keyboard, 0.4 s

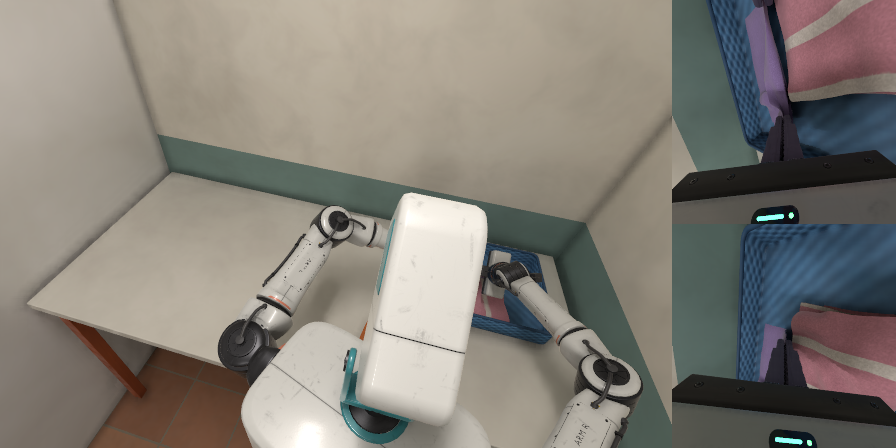R 533 838 683, 17 75 64, -19 66 -73, 3. L 350 838 727, 17 75 64, -19 66 -73, 2. Base. Camera 887, 5 69 72, 100 -7 0

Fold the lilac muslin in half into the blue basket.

R> a1 s4 k3 j1 x3 L> a6 s13 k4 j1
